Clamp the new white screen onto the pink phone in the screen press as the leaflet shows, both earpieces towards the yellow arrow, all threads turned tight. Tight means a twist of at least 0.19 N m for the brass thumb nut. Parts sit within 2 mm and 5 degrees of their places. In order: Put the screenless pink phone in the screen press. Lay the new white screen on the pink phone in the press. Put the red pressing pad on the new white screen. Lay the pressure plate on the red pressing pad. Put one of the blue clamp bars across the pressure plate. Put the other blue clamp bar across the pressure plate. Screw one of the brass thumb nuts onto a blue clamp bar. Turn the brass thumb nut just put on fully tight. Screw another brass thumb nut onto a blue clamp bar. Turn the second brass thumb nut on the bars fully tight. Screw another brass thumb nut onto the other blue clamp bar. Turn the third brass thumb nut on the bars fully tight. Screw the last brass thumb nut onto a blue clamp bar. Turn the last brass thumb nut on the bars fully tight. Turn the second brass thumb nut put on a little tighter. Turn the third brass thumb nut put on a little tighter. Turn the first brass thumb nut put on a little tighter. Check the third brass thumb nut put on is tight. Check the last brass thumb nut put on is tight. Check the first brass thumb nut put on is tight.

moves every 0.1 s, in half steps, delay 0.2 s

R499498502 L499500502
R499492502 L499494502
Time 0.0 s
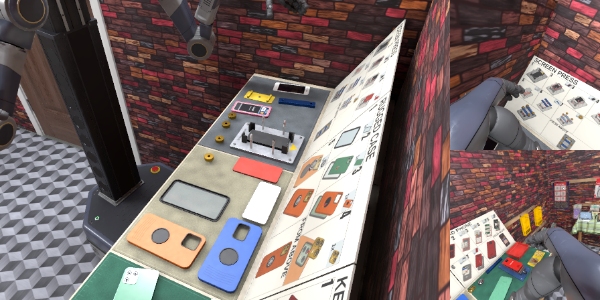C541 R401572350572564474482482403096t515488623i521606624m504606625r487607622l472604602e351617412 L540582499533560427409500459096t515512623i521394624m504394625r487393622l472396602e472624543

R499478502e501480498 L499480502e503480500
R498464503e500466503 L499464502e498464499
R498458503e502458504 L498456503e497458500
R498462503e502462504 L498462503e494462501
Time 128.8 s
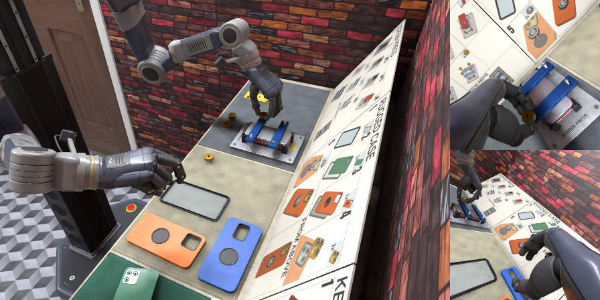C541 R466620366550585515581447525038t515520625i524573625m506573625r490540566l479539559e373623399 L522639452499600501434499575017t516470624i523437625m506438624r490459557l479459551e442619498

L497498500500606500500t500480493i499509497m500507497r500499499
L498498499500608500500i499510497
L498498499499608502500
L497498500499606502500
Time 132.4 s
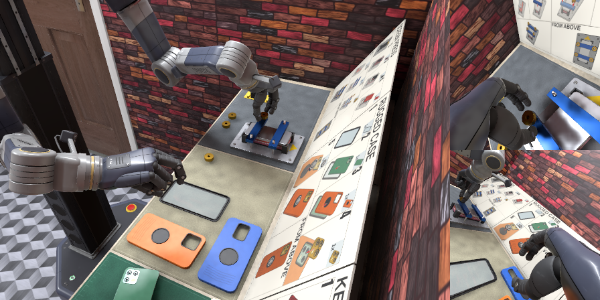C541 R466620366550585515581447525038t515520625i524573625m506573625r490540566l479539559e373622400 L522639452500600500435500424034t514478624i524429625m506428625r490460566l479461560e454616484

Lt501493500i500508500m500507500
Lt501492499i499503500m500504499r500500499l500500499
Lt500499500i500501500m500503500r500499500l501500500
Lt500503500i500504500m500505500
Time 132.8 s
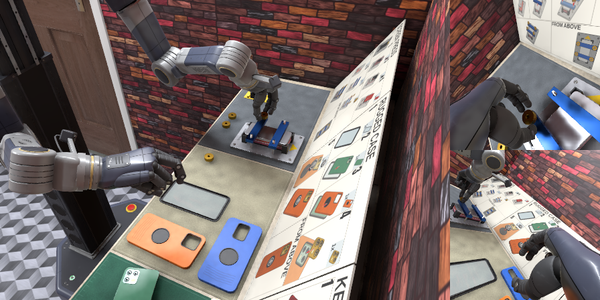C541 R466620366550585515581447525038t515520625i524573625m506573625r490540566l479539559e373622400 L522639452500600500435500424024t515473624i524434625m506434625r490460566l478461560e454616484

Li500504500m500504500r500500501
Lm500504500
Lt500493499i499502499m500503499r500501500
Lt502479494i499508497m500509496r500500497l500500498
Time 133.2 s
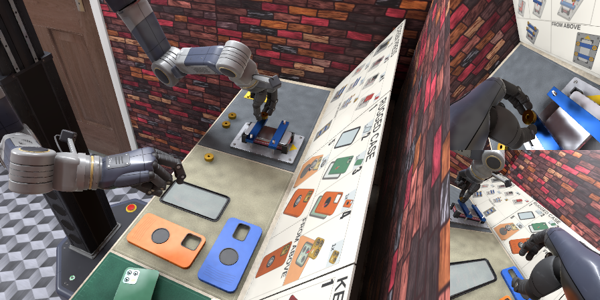C541 R466620366550585515581447525038t515520625i524573625m506573625r490540566l479539559e373622400 L522639452500600500435500424024t515476624i524436625m506437625r490460566l479461560e454616484

Lt503468489i498514495m499514493l500500497
L497498500500508500500t504469488i498515495m499515493r500500497l501500497
L499498502500544500500t504469488i498515495m499516493r500500497l501500497
L499498502500584500500t503471489r500500497
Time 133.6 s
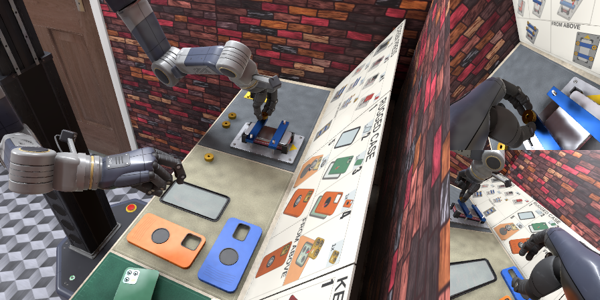C541 R466620366550585515581447525038t515520625i524573625m506573625r490540566l479539559e373622400 L522639452500600500434500425017t515470623i524438624m505439625r490460563l479461557e453617484

L499498502500602500500t502473490i498513495m500513494r500500497l500500497
L498500499500604500500t500476491i497511496m500511495r500500497e434516527
L498500499498606499500t499480493i498510497m500509496l500500498
L498498499498606499500t498483494i498509497m501508496r500499497l500499498
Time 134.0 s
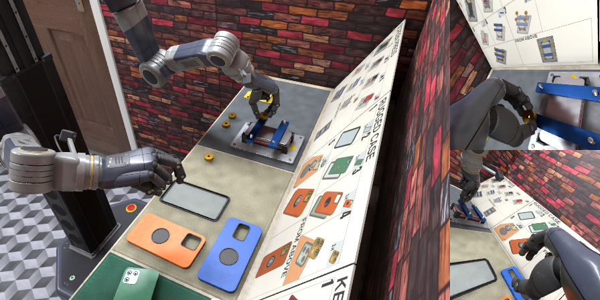C541 R466620367550585515581447525038t515520625i524573625m506573625r490540566l479539559e373622400 L522639452499600500401499486016t517470624i524438625m505440625r490460560l479461554e439621491

L498498499498606499500t498484495m501507497
L498500499500606500500t498486496i498508498
L497500500500606500500r499499499l500499499e553478547
L497498500498606499500i499507498
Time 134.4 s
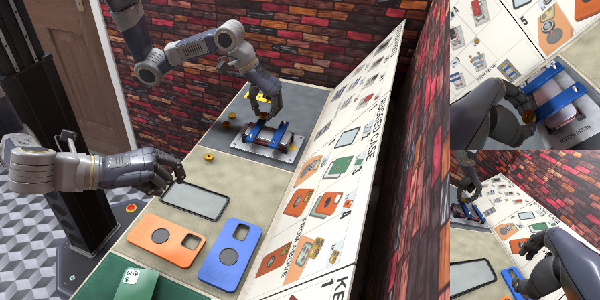C541 R466620366550585515581447525038t515520625i524573625m506573625r490540566l479539559e373622400 L522639452499600501421499561018t516471624i524438625m506439625r491459557l479460552e439620496

L496498502498606499500r499499499l500499499
L497500500500606500500
L497500500502606501500t499486496r500498499l500499499
L496498502500606503500l500499500
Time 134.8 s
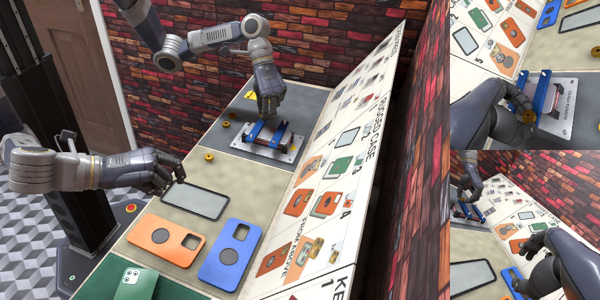C541 R466620366550585515581447525038t515520625i524573625m506573625r490540566l479539559e373622400 L522639452501600500488500599018t516471624i524438625m506439625r490459556l478459551e455612505

L496498502499606502500
L496498502500606500500
L496498502503608500500
L496498502502600501500
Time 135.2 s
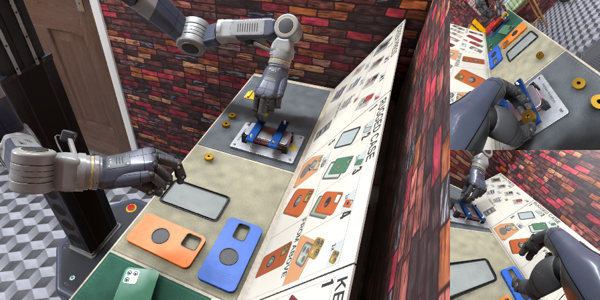C541 R466620366550585515581447525038t515520625i524573625m506573625r490540566l479539559e373622400 L522639452500600499563500578018t515471624i524438625m506438625r490457556l478458551e474598503

L497498500502562501500
Le516482491
hold
hold
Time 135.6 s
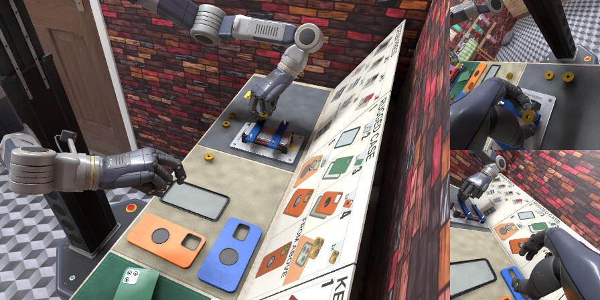C541 R466620366550585515581447525038t515520625i524573625m506573625r490540566l479539559e373623400 L522639452500600500592500540018t515471624i524438625m506438625r490457556l478458551e483590496

L499498502500456500500t501489497i499505498m500506497
L499498502500412500500t500496499i500502499m500502499
L498498503498394499500t500501500i500499500m500499500
L497498500500392500500t501502500i500498500m500499500
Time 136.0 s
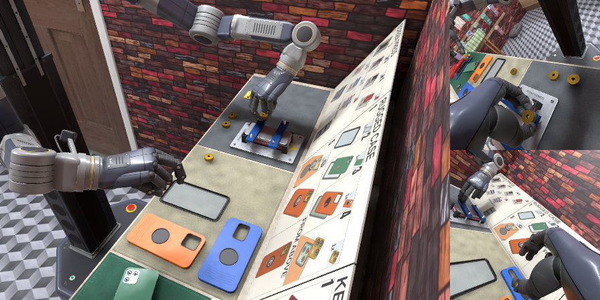C541 R466620366550585516581447525038t515520625i524573625m506573625r490540566l479539559e373623400 L522639452500600500580500559018t514471624i524438625m507438625r490457556l478458551e481592499

L498498499500394500500t501504500i500497500m500498500
L500500500500394500500t501504500i500496500m500497499e411560509
L500500500500394500500t500505500i500494500m500492499r500502504l501502502
L498498499501394498500i499495500r500501504l500501503
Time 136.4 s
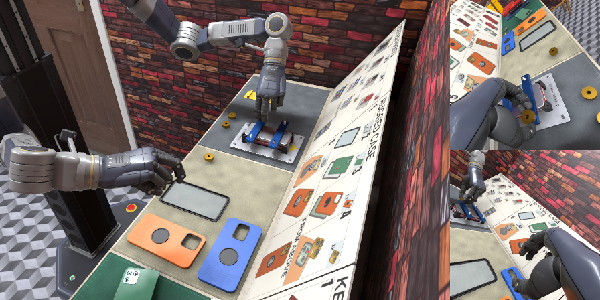C541 R466620367550585515581447525038t515520625i524573625m506573625r490540566l479539559e373623400 L522639452499600500503500600026t515475624i524434625m507434625r490457556l478458551e460609506

L497496498501394498500m500496500r500502507l501502506
L497498498498396499500
L497500500500396500500i500499501r500500504l500501502
L498500499503394500500r500500502l500500502
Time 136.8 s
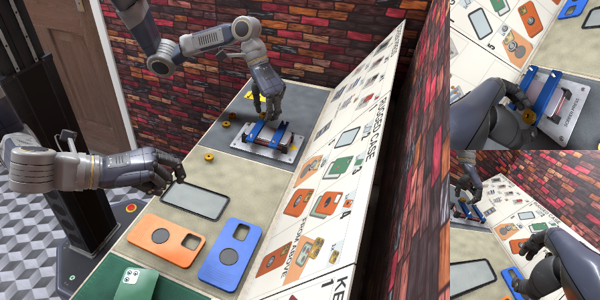C541 R466620367550585515581447525038t515520625i524573625m506573625r490540566l479539559e373623400 L522639452499600500438500578034t515478624i523430625m507428625r490459561l478460555e445618501

L498498499503394500500r500500502
L498500499501396498500
L498500499501396498500r500500502l501500502e544490489
L498500499502394501500
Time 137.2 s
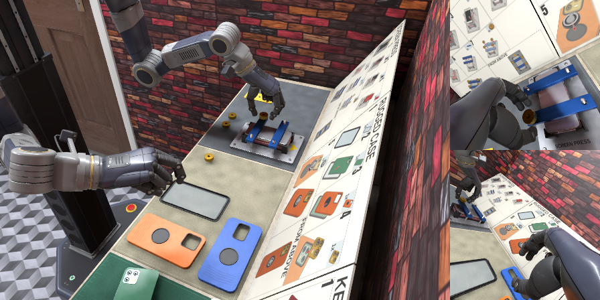C541 R466620366550585515581447525038t515520625i524573625m506573625r490540566l479539559e373623400 L522639452500600499400500501035t515478624i524429626m507428625r490459565l478461558e437622491

L499500502502394501500
L498498499502402501500r500501500
L497496498503438500500
hold
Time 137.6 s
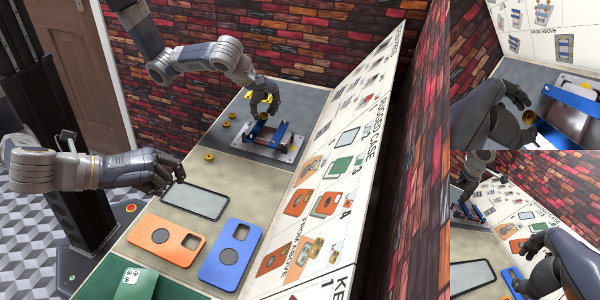C541 R466620366550585515581447525038t515520625i524573625m506573625r490540566l479539559e373622400 L522639452500600499428499430035t515478624i524429626m507428625r490459566l479461560e452617486

L496500502502496501500
hold
hold
Lt500497501i500506500m500503501
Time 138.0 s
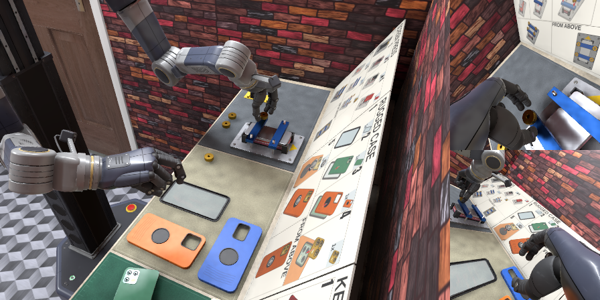C541 R466620366550585515581447525038t515520625i524573625m506573625r490540566l479539559e373622400 L522639452501600500436500423035t515478624i524429626m507428625r490460566l479461560e454616484

Lt500490501i500507500m500510501
Li500507499m500510500
Lt500494500i500506500m500506500
Lt501497499i500503499m500501499
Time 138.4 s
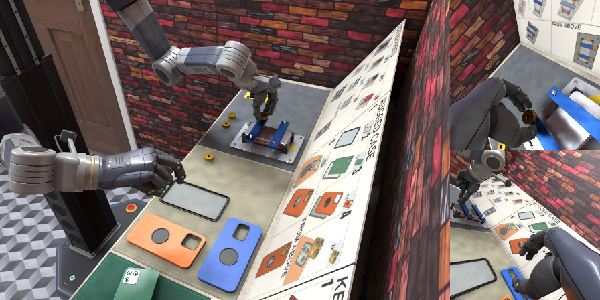C541 R466620366550585515581447525038t515520625i524573625m506573625r490540566l479539559e373622400 L522639452500600500436500424022t514472625i524435626m507436626r490460566l479461560e454616484

L500498500t501492497i499504499m499503498r500499498l500500499
L500498500500508500500t501488496i499505498m499505497r500500497l500500497
L499498502499544502500t501489497m500504498
L499498502499584502500t502487496i499506498m500505498r500500497
L499498502498602499500t501485495i499507498m500505498r500500497l501499498e426522539
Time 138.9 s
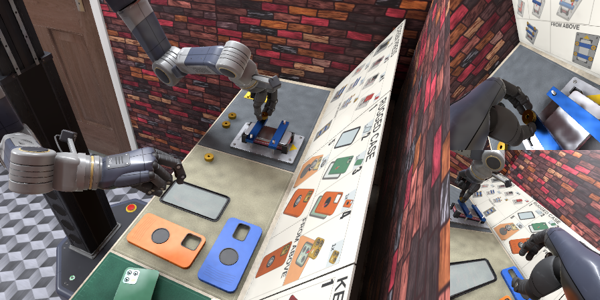C541 R466620366550585515581447525038t515520625i524573625m506573625r490540566l479539559e373622400 L522639452500600500430500428019t515471624i523437625m506437625r490460564l479461558e451617486

L499498502500606497500t501482495i499508498m500507498l501499498
L497498500500606497500t500480493i499510497m500508497r500500497l501499498
L498498499498606499500t500479493l500500498
L500498500498606499500t500481494r500499497l500500498
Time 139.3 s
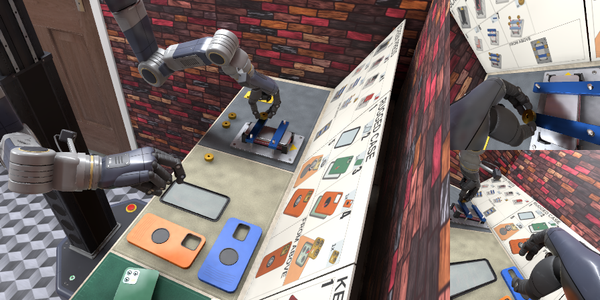C541 R466620366550585515581447525038t515520625i524573625m506573625r490540566l479539559e373622400 L522639452499600500400499496018t516470624i524437625m506438625r490460561l479460555e437621492

L500498500498606499500t500482494l500500498e533486540
L498498499500606500500
L498498499500606500500t500483494i498508497m500507497r500499498l500499498
L497498500499606502500t500484495m500506498
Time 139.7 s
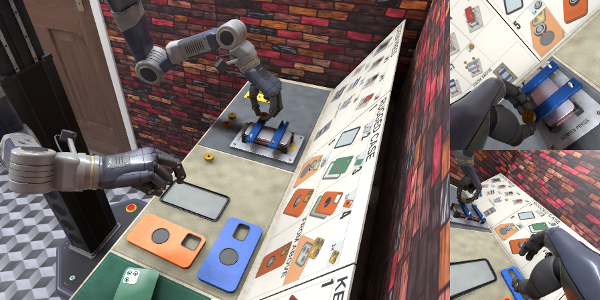C541 R466620366550585515581447525038t515520625i524573625m506573625r490540566l479539559e373622400 L522639452500600500421500561017t515470624i524438625m506438625r490459558l479460553e439620497

L497498500499606502500
L497498500499606502500r499499499l500499499
L497498500500606500500
L497498500500608500500t500483495m499507497r499498499
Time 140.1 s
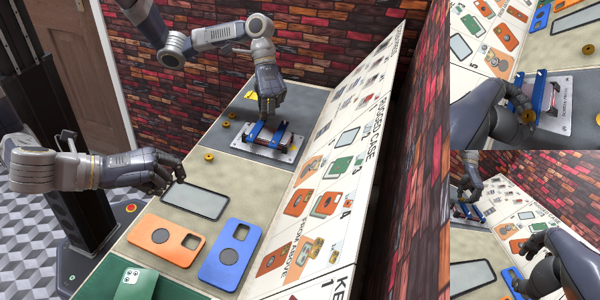C541 R466620366550585515581447525038t515520625i524573625m506573625r490540566l479539559e373622400 L522639452500600501498499600018t515470624i524437625m507437625r490458556l478459551e460608507

L496496499499608502500
L497496500502606501500
L497496500500598500500e566436454
L497496500500560500500
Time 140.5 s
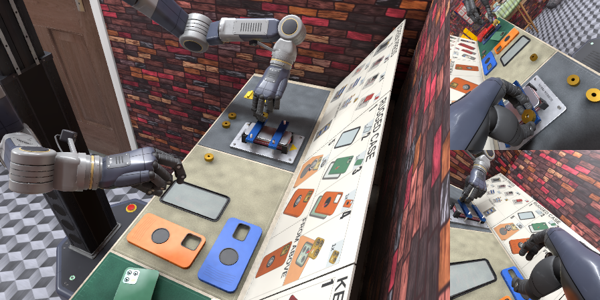C541 R466620366550585515581447525038t515520625i524573625m506573625r490540566l479539559e373622400 L522639452500600500571500571018t515470624i523437625m506437625r490457555l478458551e479594501

L497496500500520500500
L497496500500504500500
hold
hold
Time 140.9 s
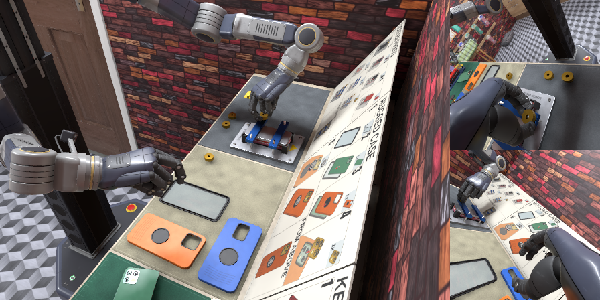C541 R466620366550585515581447525038t515520625i524573625m506573625r490540566l479539559e373623400 L522639452500600500592500540018t514470624i523437625m505437625r490457555l478458551e483589497

hold
hold
L494496501
L494494501
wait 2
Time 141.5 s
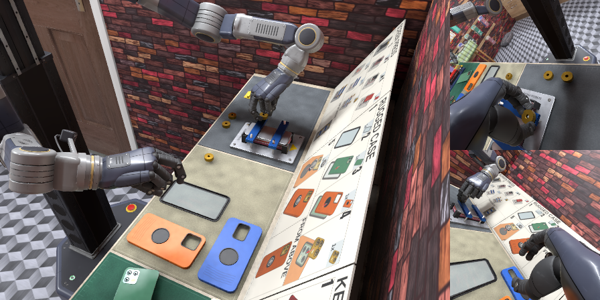C541 R466620366550585515581447525038t515520625i524573625m506573625r490540566l479539559e373623400 L522639452500600500592500540018t514470624i523437625m505437625r490457555l478458551e483589497

Lt500491498i499504499m500504499
Lt501500500i500500501m500501500
Lt500501500i500498500m500498500
Lt500502500i500497500m500497500
Lt500503499i500496499m500496499
Lt500507500i500492500m500492500r500501502l500501501
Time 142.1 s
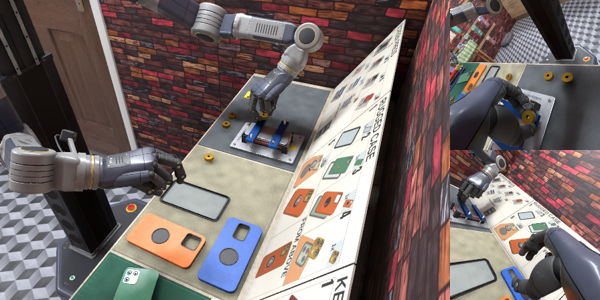C541 R466620367550585515581447525038t515520625i524573625m506573625r490540566l479539559e373623400 L522638452500600500592500540022t514473625i523436625m505436625r490457555l478458551e483589497

Lt501508500i500492500m500491500r501504504l501503503
Lt501506500r500501505l500502504
Li500497500m501497500r500501503l501502506
Li500498500r500500506
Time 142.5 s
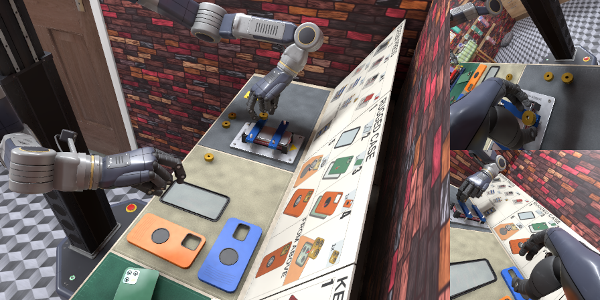C541 R466620366550585515581447525038t515520625i524573625m506573625r490540566l479539559e373623400 L522638452500600500592500540038t515480624i523427625m505426625r490460559l478460553e483589497

L496484499l501500504e503492507
L494456498500498497500r500501505l500500502e507480522
L481446489495492489500r500500502l500500502e496486544
L458456476486486478500r500500501e474506565
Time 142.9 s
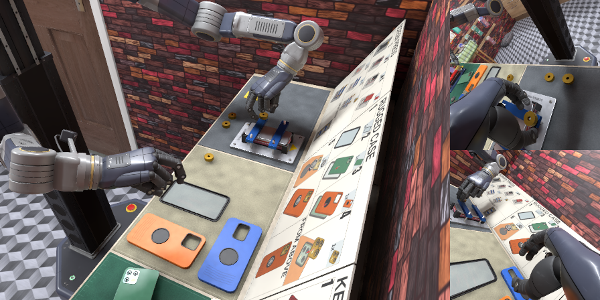C541 R466620366550585515581447525038t515520625i524573625m506573625r490540566l479539559e373623400 L521634452501600500591500541040t515481624i523425625m506426625r490460565l479461558e484587500

L439466465481484472500e453528567
L426474456476474471500e433552553
L414482445472462473500e413576534
L411490435478456490500e419572507
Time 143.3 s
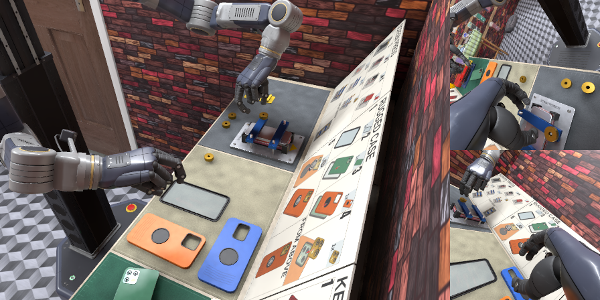C541 R466620367550585515581447525038t515520625i524573625m506573625r490540566l479539559e373622400 L511626444521597489583488554040t515481624i523425625m506426625r490460566l478461560e474593513

L413496432489452512500e445554484
L419512431504456532500
L424526435515464545500
L441548449517476539500
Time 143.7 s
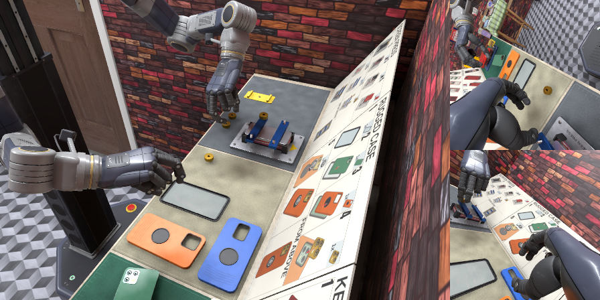C541 R466620367550585515581447525038t515520625i524573625m506573625r490540566l479539559e373622400 L494625432524596487563495577040t515481624i523425625m506426625r490460566l478461560e462604513

L461572468512486525500e477528467
L479576485505492511500
L491566496500498503500
L497542500
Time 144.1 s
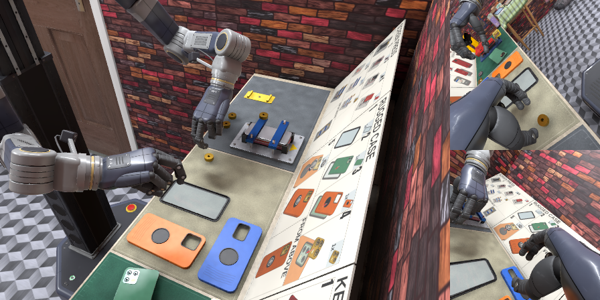C541 R466620366550585515581447525038t515520625i524573625m506573625r490540566l479539559e373622400 L482640422500600500550500587040t515481624i523425625m506426625r490460566l478461560e458611504

L499516502
hold
hold
L500510500
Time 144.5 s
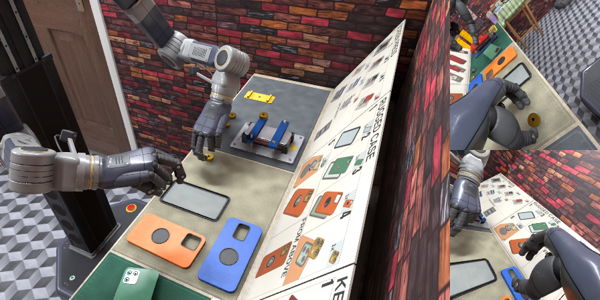C541 R466620366550585515581447525038t515520625i524573625m506573625r490540566l479539559e373622400 L482646422500600500550500587040t515481624i523425625m506426625r490460566l478461560e456612503

L502522501
L502526501
L500522500
L497512500
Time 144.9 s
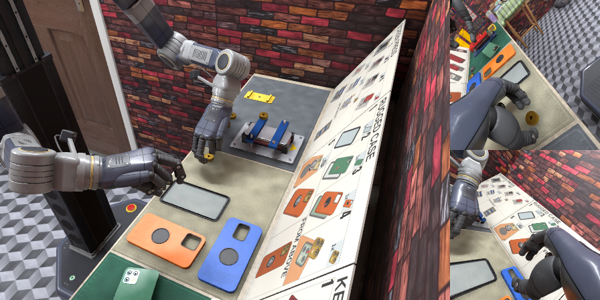C541 R466620366550585515581447525038t515520625i524573625m506573625r490540566l479539559e373622400 L483650422500600500550500586040t515481624i523425625m506426625r490460566l478461560e455613503

hold
hold
hold
hold
L500500500
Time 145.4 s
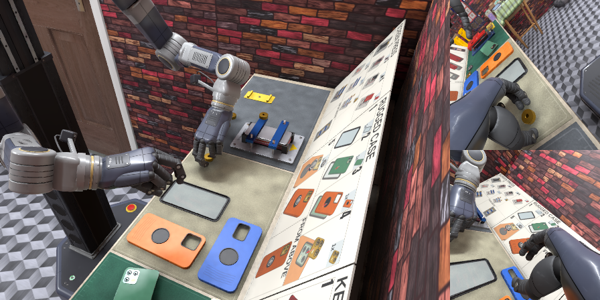C541 R466620366550585515581447525038t515520625i524573625m506573625r490540566l479539559e373622400 L483651422500600500550500586040t515481624i523425625m506426625r490460566l478461560e454613503

hold
L500500500
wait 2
Lt500496500i500503500m500504500
Li500504500
Lt500496500m500505500
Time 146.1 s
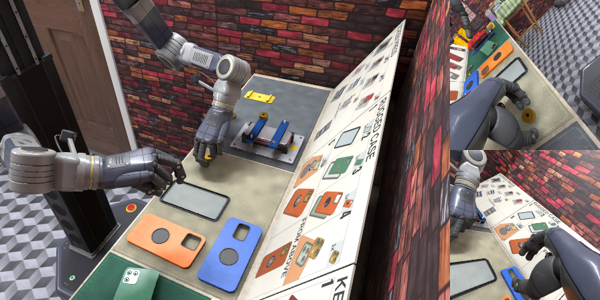C541 R466620366550585515581447525038t515520625i524573625m506573625r490540566l479539559e373622400 L483652422500600500550500586039t515481624i523426625m506426625r490460566l478461560e454613503

Lt500496500i500504500m500505500
Li500504500m500505500
Lt500497500m500505500
Lt500497500i500504500m500505500
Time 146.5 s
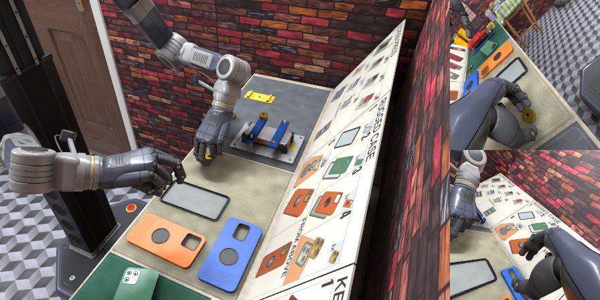C541 R466620366550585515581447525038t515520625i524573625m506573625r490540566l479539559e373622400 L483652422500600500550500586029t515476624i523431625m506433625r490460566l478461560e454613503

Lt500497500i500504500m500505500
Lt500496500m500505500
Lt500496500i500504500m500501500
Lt500501500i500504500m500499500
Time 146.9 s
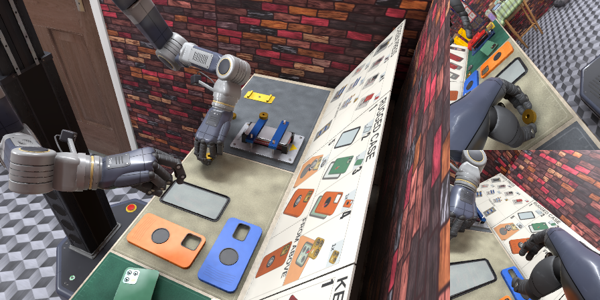C541 R466620366550585515581447525038t515520625i524573625m506573625r490540566l479539559e373622400 L483652422500600500550500586021t515473624i523435625m506438625r490460566l478461560e454613503

Lt500498499i501500500m500502499
Lt500493498i500501499m500505498r500500499l501500499
Lt501491498r500500497l501500497
L497498500t500494499m500503499
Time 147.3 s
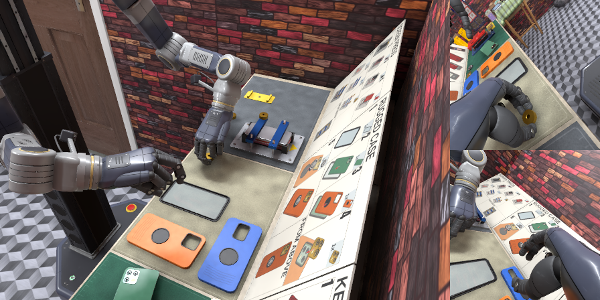C541 R466620366550585515581447525038t515520625i524573625m506573625r490540566l479539559e373622400 L483652422500600500550500586021t515473624i524436625m506438625r490460566l478461560e454613503

L497488500t500493499i499503500m500504499r500500497
L497476500t500493498i499504499r500500497l500500498
L500464500t500492498m499505498l501500498
L500460500t500491498i499505499m499506498r500500497l501499498
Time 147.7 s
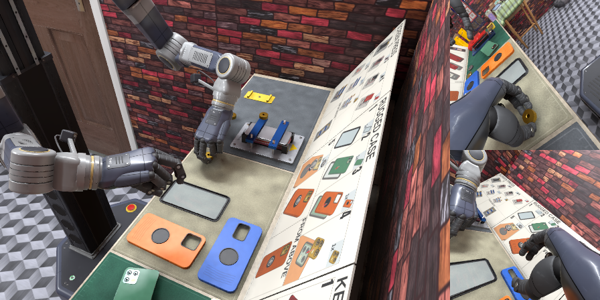C541 R466620366550585515581447525038t515520625i524573625m506573625r490540566l479539559e373622400 L483649422500600500550500586020t515472624i524436625m507438625r490460562l479461556e455613503

L497474500r500500497l501499498
Li500504499l500500498
Lm500505498r500499497l500500498
hold
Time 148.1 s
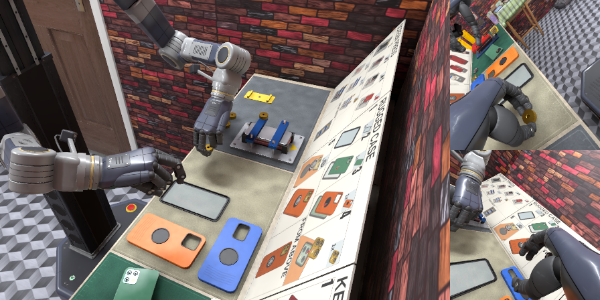C541 R466620366550585515581447525038t515520625i524573625m506573625r490540566l479539559e373622400 L483644422500600500550500587019t515472624i523437625m506439625r490460559l479460554e457612503

L499494502
L499470502r499499499l500499499
L502444501500496500500e528482505
L517436504500480500500
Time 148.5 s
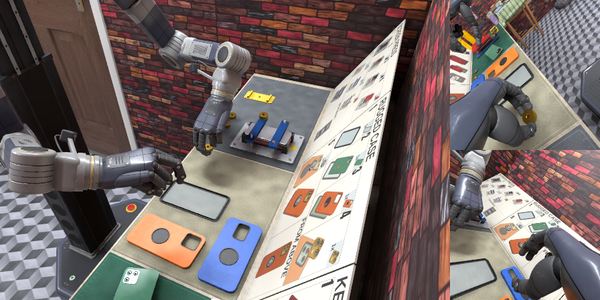C541 R466620366550585515581447525038t515520625i524573625m506573625r490540566l479539559e373622400 L483641422500600500550500586019t515472624i524437625m506439625r490459557l479460552e458611503

L534442511500464500500r500498499l500499499
L541464514500450500500
L543486515500440500500
L540494513500438500500
